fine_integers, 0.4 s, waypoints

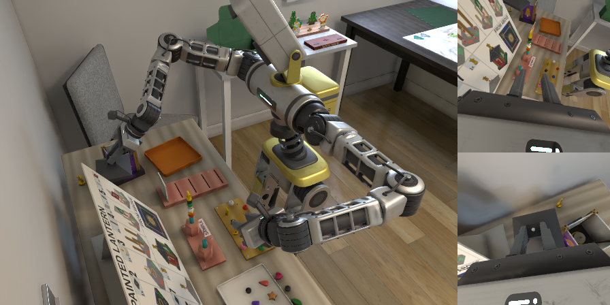R 613 -158 189, 70 -12 -71, -18 -98 0, 26. L 379 341 262, 13 -80 -58, -99 -16 0, 32. Base. Camera 678 885 1003, -34 -69 -64, -89 45 -1
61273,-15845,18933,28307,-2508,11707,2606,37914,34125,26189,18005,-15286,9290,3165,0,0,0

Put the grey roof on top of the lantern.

58707,-23882,22662,29013,-40,12019,17,37910,34105,26198,18015,-15292,9288,3165,13,-19,-5
